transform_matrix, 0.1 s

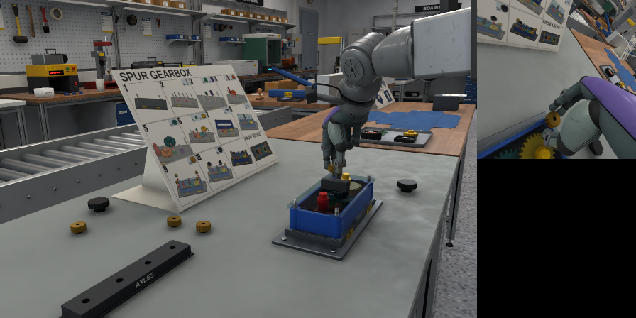R 681 -98 925, -2 0 -100, 81 -58 -2, 30, tips 15 25 122, 24 69 123, 7 69 123, -8 30 73, -18 31 65. Base. Camera 206 507 1137, 77 -59 -25, -62 -79 -2
matrix: 0.580 0.814 -0.020 0.681 0.814 -0.580 0.000 -0.098 -0.012 -0.016 -1.000 0.925; gripper: 0.030; thumb: 0.015 0.025 0.122; index: 0.024 0.069 0.123; middle: 0.007 0.069 0.123; ring: -0.008 0.030 0.073; little: -0.018 0.031 0.065
base: 0.000 0.000 0.000

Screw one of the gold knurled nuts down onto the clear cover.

matrix: 0.173 0.985 -0.005 0.681 0.985 -0.173 0.004 -0.099 0.003 -0.005 -1.000 0.926; index: 0.024 0.070 0.123; middle: 0.007 0.069 0.122; ring: -0.008 0.031 0.076; little: -0.018 0.031 0.069
